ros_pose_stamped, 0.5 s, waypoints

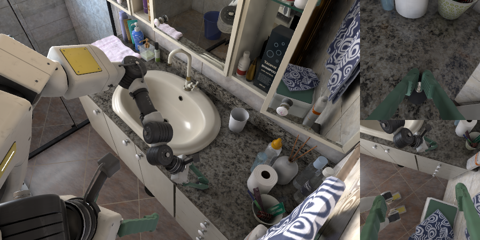R 427 -10 1272, 14 41 -90, 97 -25 4, 124. L 626 253 844, 70 -5 -71, -7 -100 0, 5. Camera 553 -154 1770, -5 62 -79, 99 10 2
right_pose: {position: {x: 0.4273, y: -0.0099, z: 1.2721}, orientation: {x: -0.768, y: -0.601, z: -0.188, w: 0.121}}
right_gripper: {position: 0.1240}
left_pose: {position: {x: 0.6258, y: 0.2532, z: 0.8436}, orientation: {x: 0.924, y: -0.034, z: 0.381, w: 0.014}}
left_gripper: {position: 0.0053}

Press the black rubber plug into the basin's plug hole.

right_pose: {position: {x: 0.4272, y: -0.0098, z: 1.2721}, orientation: {x: -0.768, y: -0.601, z: -0.188, w: 0.121}}
left_pose: {position: {x: 0.6218, y: 0.2608, z: 0.8756}, orientation: {x: 0.924, y: -0.034, z: 0.382, w: 0.014}}
left_gripper: {position: 0.0048}
